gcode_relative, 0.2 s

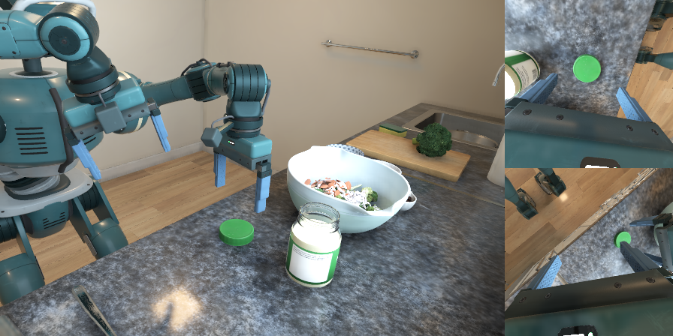R 481 -29 174, 0 34 -94, 40 86 31, 110. L 594 126 95, 1 0 -100, -99 15 -1, 110. Camera 964 -315 410, -56 72 -41, 77 64 8

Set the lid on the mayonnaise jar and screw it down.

T1 G91 G1 X8.5 Y7.2 Z-4.2 A3.8 B1.0 C-4.4 S110.0
T2 G91 G1 X0.0 Y-0.1 Z-2.4 A0.0 B0.0 C1.3 S110.0
